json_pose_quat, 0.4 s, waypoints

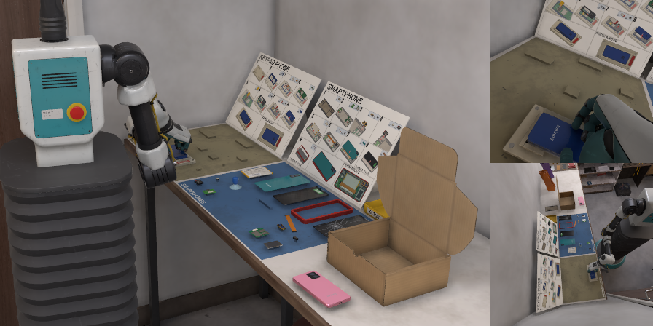R 456 -393 24, 33 6 -94, 18 -98 0, 17, tips 17 24 109, 17 69 110, 6 43 70, -10 40 62, -21 39 56. Base. Camera -1891 90 956, 88 -28 -38, -29 -96 1
{"arm": {"position": [0.456, -0.393, 0.024], "rotation": [0.017, -0.981, -0.091, -0.169], "gripper": 0.017, "thumb": [0.017, 0.024, 0.109], "index": [0.017, 0.069, 0.110], "middle": [0.006, 0.043, 0.070], "ring": [-0.010, 0.040, 0.062], "little": [-0.021, 0.039, 0.056]}, "base": [0.000, 0.000, 0.000]}

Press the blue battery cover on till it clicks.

{"arm": {"position": [0.409, -0.395, 0.071], "rotation": [-0.031, -0.971, -0.091, -0.220], "gripper": 0.040, "thumb": [0.014, 0.009, 0.116], "index": [0.015, 0.085, 0.116], "middle": [0.006, 0.043, 0.075], "ring": [-0.010, 0.041, 0.065], "little": [-0.021, 0.040, 0.059]}}
